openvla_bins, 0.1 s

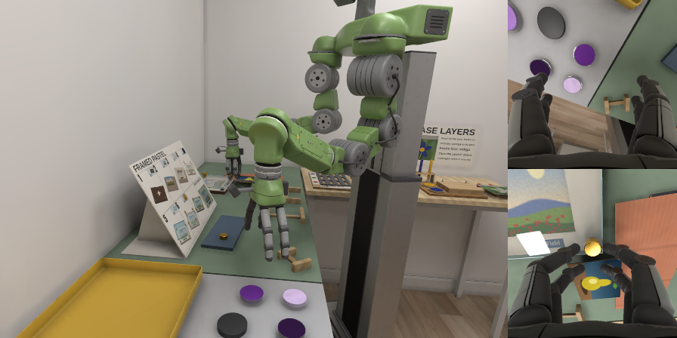R -99 28 1567, 4 97 24, 21 -24 95, 32, tips 18 -25 147, 18 23 147, -18 20 146, -18 -21 146. L 25 161 722, -4 97 25, -32 -25 91, 126, tips 18 74 147, 18 -74 147, -18 -74 147, -18 74 147. Base. Camera 478, 4 -97 -26

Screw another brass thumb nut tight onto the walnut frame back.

127 127 128 128 128 128 66 128 128 128 128 128 128 128 128 128 128 128 128 128 128 128 128 128 128 255 128 128 128 128 128 128 128 128 128 128 128 128 128 128 128
